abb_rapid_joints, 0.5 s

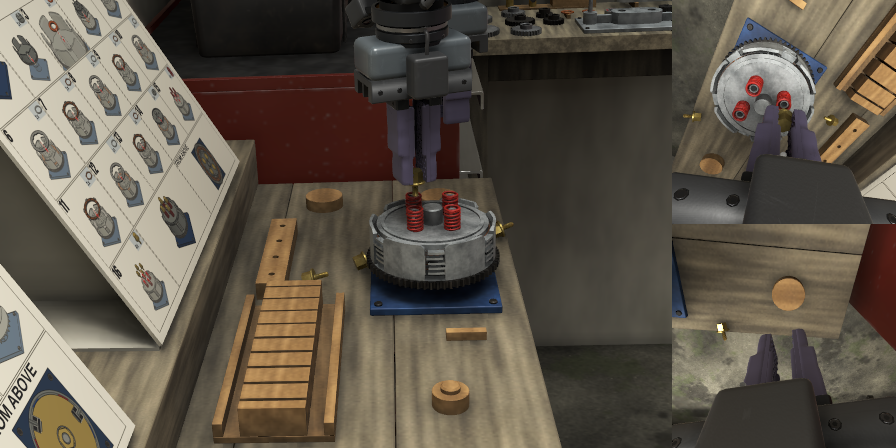R joints -19 4 -13 106 17 -87 -19, 310 -201 120, 0 0 -100, 26 -96 0, 17. L joints 4 -6 -45 83 66 -89 89, 357 17 132, 0 0 -100, 94 34 0, 12. Torso joints 786. Base. Camera 374 922 468, 6 -92 -40, -100 -4 -5
T_ROB_R: MoveAbsJ [-18.9,3.8,-13.0,106.4,16.8,-87.1,-18.5], vmax, fine, tool0;
T_ROB_R: g_MoveTo 16.7;
T_ROB_L: MoveAbsJ [4.2,-5.6,-45.3,82.6,66.0,-88.9,89.4], vmax, fine, tool0;
T_ROB_L: g_MoveTo 11.7;
Set_torso [786.0];
Set_base [0.0,0.0,0.0];

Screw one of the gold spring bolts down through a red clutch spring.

T_ROB_L: MoveAbsJ [2.0,-8.9,-40.4,79.7,62.4,-83.7,88.5], vmax, fine, tool0;
T_ROB_L: g_MoveTo 0.0;
Set_base [-0.1,0.1,0.0];
